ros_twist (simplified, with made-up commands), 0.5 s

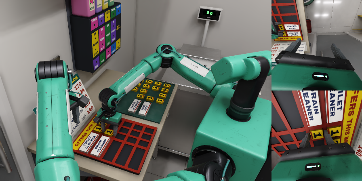R 569 55 930, 0 0 -100, 98 20 0, 51. L 520 360 1211, 0 0 -100, 0 100 0, 110. Camera 65 701 1730, 41 -72 -56, -85 -52 5

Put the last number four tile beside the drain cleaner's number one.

right_twist: {linear: {x: 0.001, y: -0.010, z: 0.039}, angular: {x: 0.00, y: 0.00, z: 0.01}}
right_gripper: {position: 0.049}
left_twist: {linear: {x: 0.000, y: 0.000, z: 0.000}, angular: {x: 0.00, y: 0.00, z: 0.00}}
left_gripper: {position: 0.110}
